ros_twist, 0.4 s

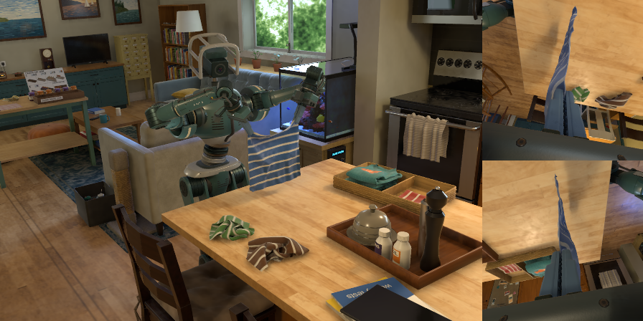R 487 -143 321, 0 50 -87, -100 -1 -1, 2. L 488 103 320, 0 -50 -86, 100 0 0, 2. Base. Camera 1956 -1214 843, -77 54 -33, 58 81 -5

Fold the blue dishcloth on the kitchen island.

right_twist: {linear: {x: 0.076, y: -0.009, z: -0.041}, angular: {x: 0.00, y: 0.00, z: 0.00}}
right_gripper: {position: 0.000}
left_twist: {linear: {x: 0.079, y: 0.010, z: -0.042}, angular: {x: 0.00, y: 0.00, z: 0.00}}
left_gripper: {position: 0.000}
cmd_vel: {linear: {x: 0.000, y: 0.000}, angular: {z: 0.000}}
